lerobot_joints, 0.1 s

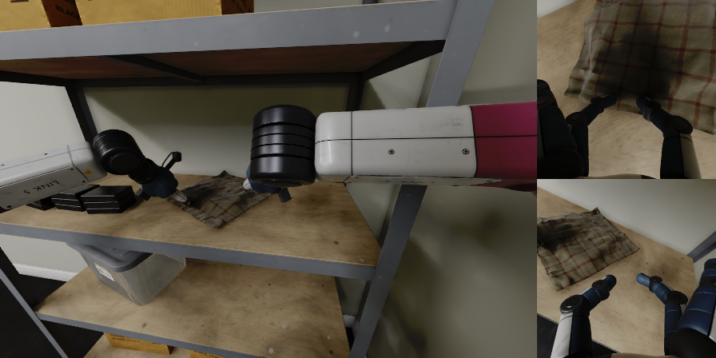R joints 141 6 89 102 56 73 -26, 654 144 1094, 81 32 -49, 51 -81 30, 29, tips 0 -24 145, 23 102 129, 0 22 146, -23 102 129. L joints 136 77 83 110 75 72 -70, 673 443 983, 61 8 -79, -17 -96 -22, 28, tips 0 24 145, 23 -102 129, 0 -22 146, -23 -103 129. Torso joints 85. Camera 278 28 1253, 88 28 -38, 30 -95 0
{"right_j1.pos": 140.7, "right_j2.pos": 6.3, "right_j3.pos": 88.9, "right_j4.pos": 101.8, "right_j5.pos": 56.2, "right_j6.pos": 73.4, "right_j7.pos": -26.1, "right_grip.pos": 23, "right_thumb_x.pos": 0.0, "right_thumb_y.pos": -24.2, "right_thumb_z.pos": 144.7, "right_index_x.pos": 23.0, "right_index_y.pos": 102.2, "right_index_z.pos": 129.4, "right_middle_x.pos": 0.0, "right_middle_y.pos": 22.2, "right_middle_z.pos": 146.4, "right_ring_x.pos": -23.0, "right_ring_y.pos": 102.2, "right_ring_z.pos": 129.4, "left_j1.pos": 136.3, "left_j2.pos": 77.0, "left_j3.pos": 82.5, "left_j4.pos": 109.5, "left_j5.pos": 74.7, "left_j6.pos": 72.4, "left_j7.pos": -69.5, "left_grip.pos": 22, "left_thumb_x.pos": 0.0, "left_thumb_y.pos": 23.7, "left_thumb_z.pos": 144.8, "left_index_x.pos": 23.0, "left_index_y.pos": -102.4, "left_index_z.pos": 129.4, "left_middle_x.pos": 0.0, "left_middle_y.pos": -22.0, "left_middle_z.pos": 146.2, "left_ring_x.pos": -23.0, "left_ring_y.pos": -102.9, "left_ring_z.pos": 128.9, "t1.pos": 84.9}

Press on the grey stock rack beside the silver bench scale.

{"right_j1.pos": 140.7, "right_j2.pos": 6.3, "right_j3.pos": 88.9, "right_j4.pos": 101.8, "right_j5.pos": 56.2, "right_j6.pos": 73.4, "right_j7.pos": -26.1, "right_grip.pos": 23, "right_thumb_x.pos": 0.0, "right_thumb_y.pos": -24.4, "right_thumb_z.pos": 144.5, "right_index_x.pos": 23.0, "right_index_y.pos": 102.5, "right_index_z.pos": 128.7, "right_middle_x.pos": 0.0, "right_middle_y.pos": 21.9, "right_middle_z.pos": 146.4, "right_ring_x.pos": -23.0, "right_ring_y.pos": 102.5, "right_ring_z.pos": 128.7, "left_j1.pos": 136.1, "left_j2.pos": 77.1, "left_j3.pos": 82.2, "left_j4.pos": 109.7, "left_j5.pos": 74.5, "left_j6.pos": 71.9, "left_j7.pos": -69.4, "left_grip.pos": 22, "left_thumb_x.pos": 0.0, "left_thumb_y.pos": 24.0, "left_thumb_z.pos": 144.6, "left_index_x.pos": 23.0, "left_index_y.pos": -102.7, "left_index_z.pos": 129.3, "left_middle_x.pos": 0.0, "left_middle_y.pos": -21.9, "left_middle_z.pos": 146.2, "left_ring_x.pos": -23.0, "left_ring_y.pos": -103.1, "left_ring_z.pos": 129.2, "t1.pos": 85.0}
